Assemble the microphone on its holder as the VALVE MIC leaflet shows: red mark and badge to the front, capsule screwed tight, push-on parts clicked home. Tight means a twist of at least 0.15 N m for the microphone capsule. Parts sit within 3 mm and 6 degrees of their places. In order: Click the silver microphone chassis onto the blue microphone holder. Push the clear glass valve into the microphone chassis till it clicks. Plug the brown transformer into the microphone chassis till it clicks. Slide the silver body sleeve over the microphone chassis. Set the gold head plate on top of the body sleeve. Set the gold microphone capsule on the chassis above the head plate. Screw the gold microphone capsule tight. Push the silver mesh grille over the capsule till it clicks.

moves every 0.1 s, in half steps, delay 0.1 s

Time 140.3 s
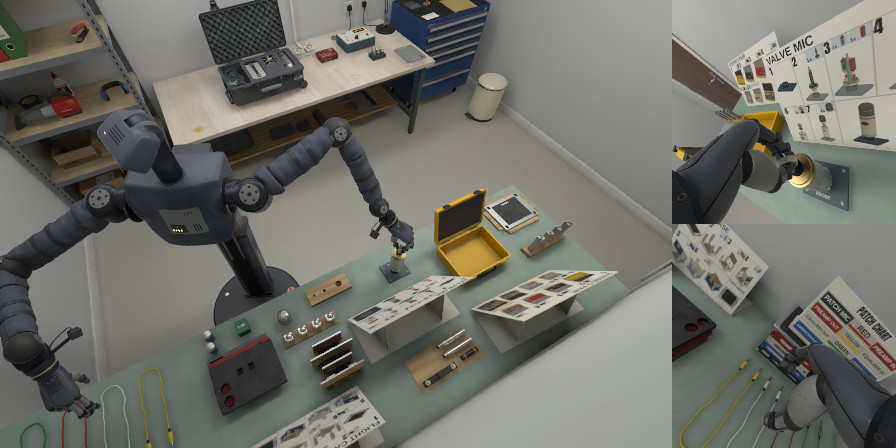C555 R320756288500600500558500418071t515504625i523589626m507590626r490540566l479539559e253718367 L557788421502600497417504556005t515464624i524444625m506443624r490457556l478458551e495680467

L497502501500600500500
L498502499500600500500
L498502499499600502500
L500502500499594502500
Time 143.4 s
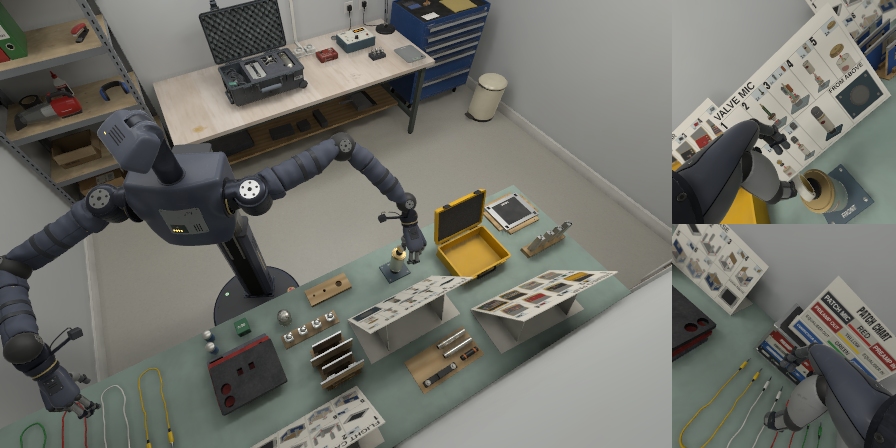C555 R320756288500600500558500418071t515504625i523589626m507590626r490540566l479539559e253718367 L563788412500600497461503592045t511484624i524424625m506425625r490460566l478461560e500690464

L475500498500460500500t507496500
L470500509500462500500t511499500
L475502524500460500500t512505501
L491500537500460500500t506507501
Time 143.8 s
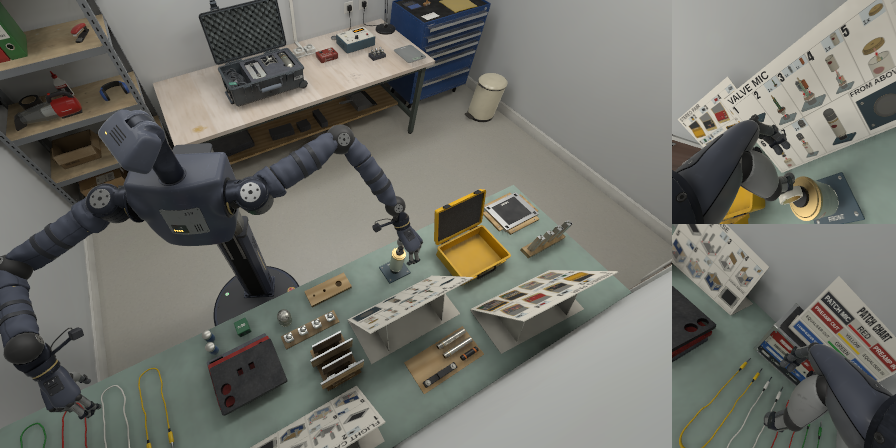C555 R320757288500600500557500418071t515504625i523589626m507590626r490540566l479539559e253718367 L559787412501600498436502576036t516475624i524424625m506425625r490460566l478461560e498683465

L506502539500460500500t502507501
L519504538500460500500t499506500
L527502528502462501500t496505500
L531502519502462501500t495503500
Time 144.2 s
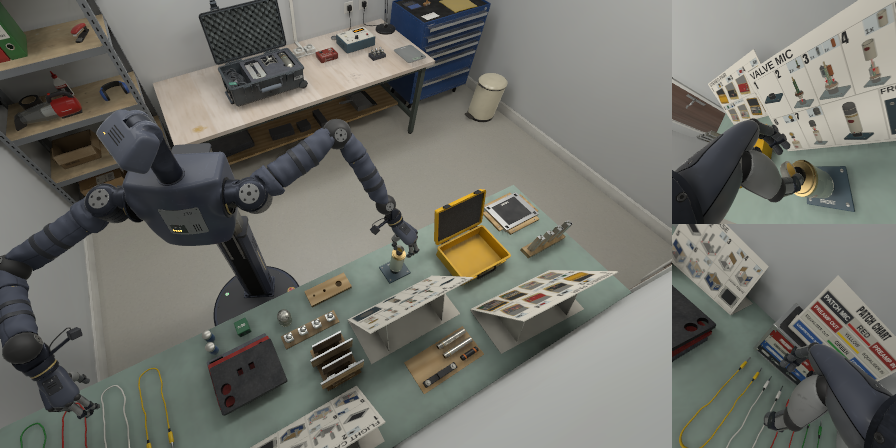C555 R320756288500600500558500418071t515504625i523589626m507590626r490540566l479539559e253718367 L560787420501600498415502553043t522482624i524424625m506425625r490460566l478461560e498679462

L531500508501462498500t494501500
L531498498501462498500t493498500
L524500488500462500500t494495500
L516502483500462500500t497493500e523482427
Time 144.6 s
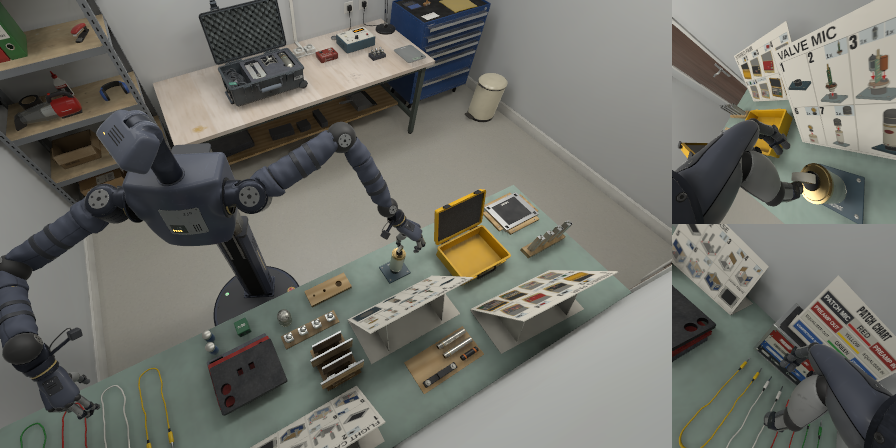C555 R320756288500600500558500418071t515504625i523589626m507590626r490540566l479539559e253718367 L567787422502600499403502526049t514489624i524424625m506425625r490460566l478461560e502676452

L502502479500462500500t500492500e518482430
L490502477500460500500t503492500e512486444
L478502480499460502500t507494500e507490462
L469504487501464503500t510499501
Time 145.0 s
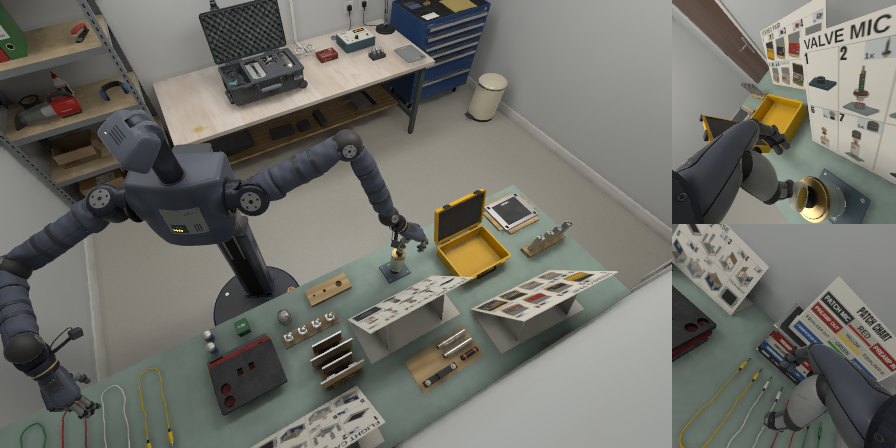C555 R320756288500600500558500418071t515504625i523589626m507590626r490540566l479539559e253718367 L568787420503600500400503500040t506479624i524424625m506425625r490460566l478461560e505672442

L473506491501478503500t509506501
Lt506510501
Lt502509501
Lt500507501
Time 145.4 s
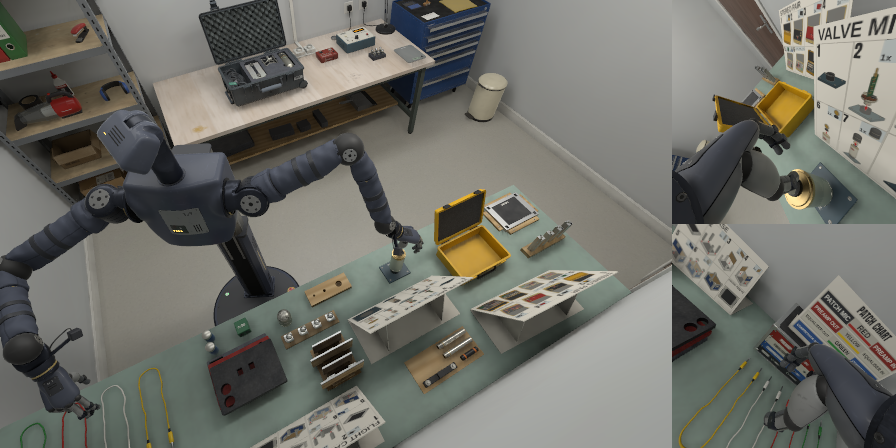C555 R320757288500600500557500418071t515504625i523589626m507590626r490540566l479539559e253718367 L564788418501600501402502482039t519478624i524424625m506425625r490460566l478461560e505671438

Lt498506501
Lt497505500
L498500499t496504500
Lt496503500
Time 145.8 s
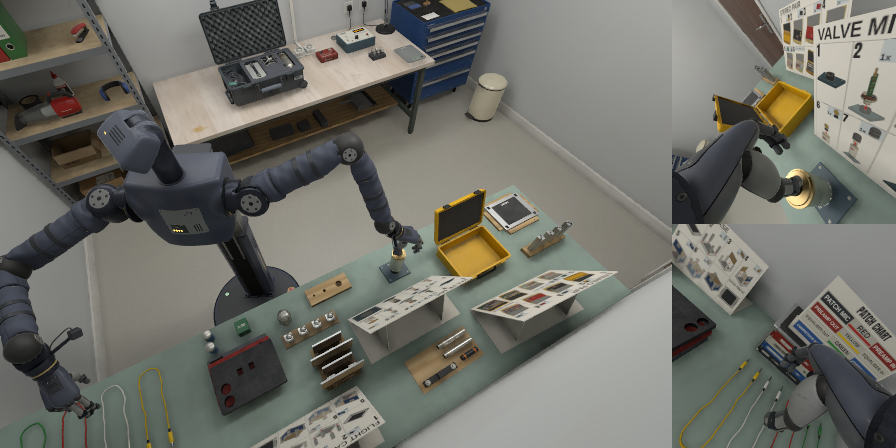C555 R320756288500600500557500418071t515504625i523589626m507590626r490540566l479539559e253718367 L564788418501600500402501483043t519483625i524424625m506425625r490460566l478461560e505671438

Lt496502500
Lt496501500
hold
Lt496500499
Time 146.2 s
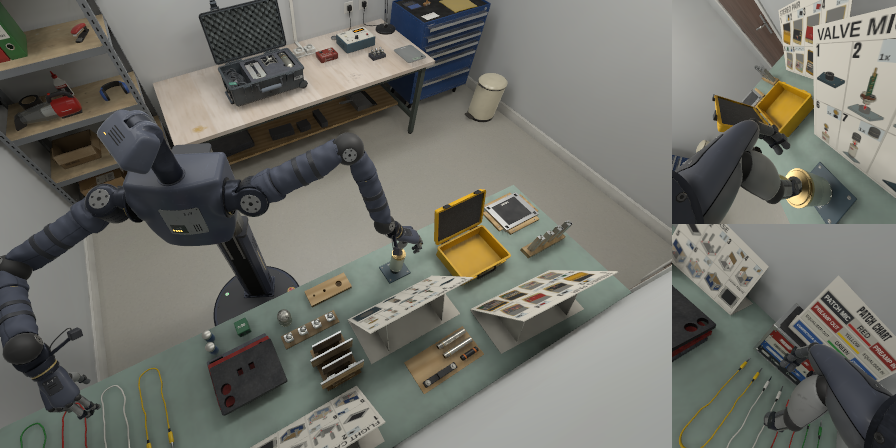C555 R320756288500600500558500418071t515504625i523589626m507590626r490540566l479539559e253718367 L564788418501600500402501482045t517484625i524424625m506425625r490460566l478461560e505671438

Lt496499499
L495500507500492500500
L482498517500476500500t496498500
L477498525500464500500
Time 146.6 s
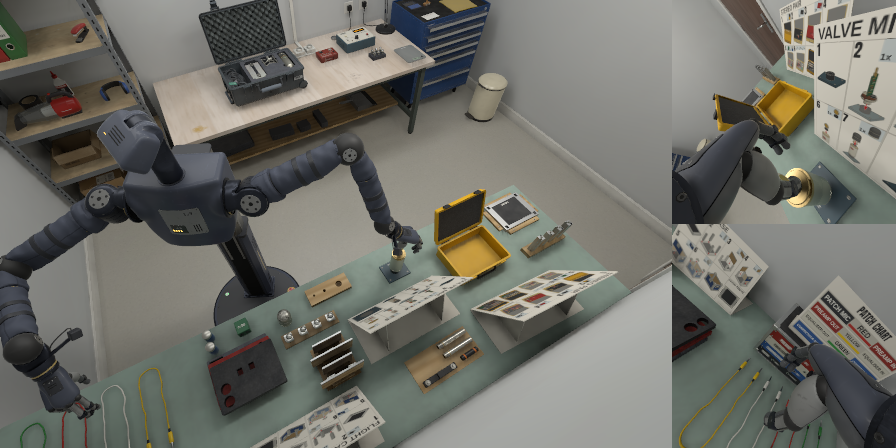C555 R320756288500600500558500418071t515504625i523589626m507590626r490540566l479539559e253718367 L563788418501600500402501480044t516484624i524424625m506425625r490460566l478461560e505671438

L480500533500462500500t496499500
L489500537500462500500
L500500537500460500500
L510500532499460502500
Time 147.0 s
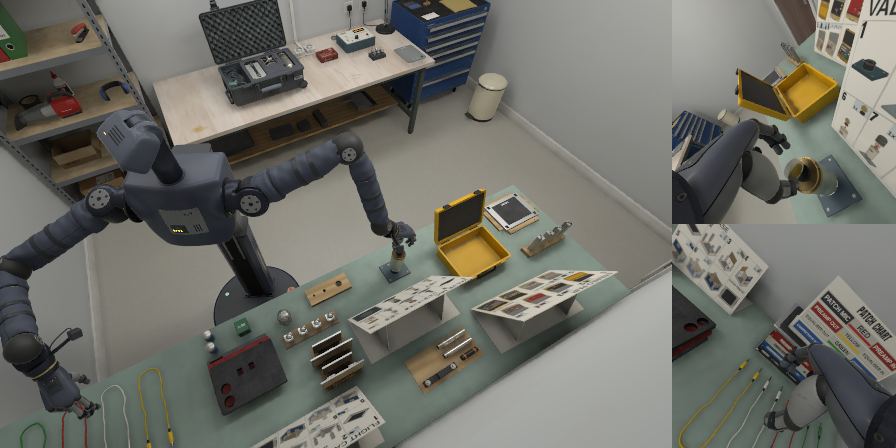C555 R320756288500600500558500418071t515504625i523589626m507590626r490540566l479539559e253718367 L559788426502600500414502450044t513483624i524424625m506425625r490460566l478461560e505671437

L519500523501462503500t499498500
L523500512502462501500t501497500
L522502500500462500500t502496500
L516500492500462500500t503495500
